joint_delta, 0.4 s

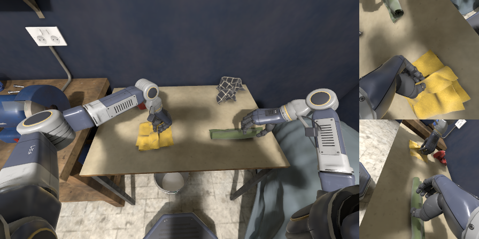R joints 71 51 -54 86 85 -101 -66, 436 -327 907, 2 8 -100, 34 94 8, 40, tips 15 19 125, 21 74 125, 4 74 125, -12 75 122, -28 77 109. L joints 20 76 -89 68 84 -76 -38, 519 76 839, -4 43 -90, -8 90 43, 4, tips 16 -33 123, 21 -50 126, 3 -53 125, -13 -56 123, -29 -57 110. Torso joints 547. Base. Head -3 50. Camera 111 -5 1404, 64 -3 -77, -5 -100 0

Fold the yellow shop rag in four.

R500500500500500500500499t500500500i500500500r500499500l500500500 L526484518519508521483527t500509501i500480500m501484500r501487499l502485499 B500500500
